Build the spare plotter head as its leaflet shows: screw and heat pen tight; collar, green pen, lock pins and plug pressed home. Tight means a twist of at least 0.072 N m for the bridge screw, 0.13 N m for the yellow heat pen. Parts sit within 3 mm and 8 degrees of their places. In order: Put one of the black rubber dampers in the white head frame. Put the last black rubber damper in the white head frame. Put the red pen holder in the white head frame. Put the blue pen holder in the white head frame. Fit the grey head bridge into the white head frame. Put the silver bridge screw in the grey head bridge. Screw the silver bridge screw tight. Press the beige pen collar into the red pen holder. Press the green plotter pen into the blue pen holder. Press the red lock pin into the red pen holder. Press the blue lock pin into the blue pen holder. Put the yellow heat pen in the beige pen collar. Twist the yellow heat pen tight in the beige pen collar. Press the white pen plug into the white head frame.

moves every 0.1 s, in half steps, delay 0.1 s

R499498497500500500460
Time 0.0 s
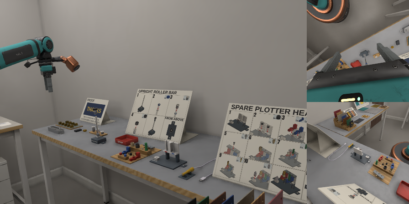C510 R363539601500600500454500589110

R513502491500500500460
R537508483500500500460
R570516470500500500480
R597524460
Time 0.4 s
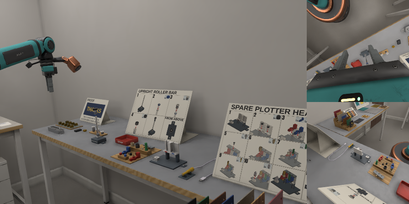C510 R367540600500600500454500589060

R616530454
R622530450
R625532449
R626532450
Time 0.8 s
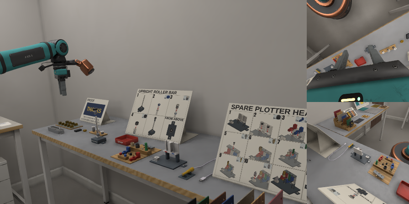C510 R386545593499600500454500589060

R626532450
R627532448
R625530449
R625532447
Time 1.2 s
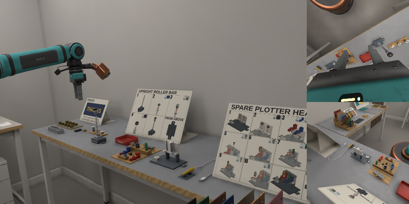C510 R408551585499600500454500589060

R626532450
R626532450
R621530452
R616528454
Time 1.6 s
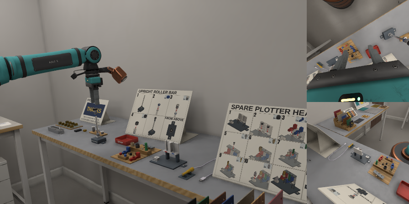C510 R429557576499600500454500589060

R605526458
R596524462
R585520466
R577518470
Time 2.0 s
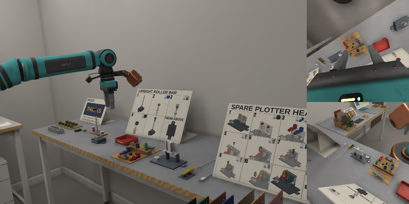C510 R449562569499600500454500589060

R564516473
R553514479
R542508482
R531506486
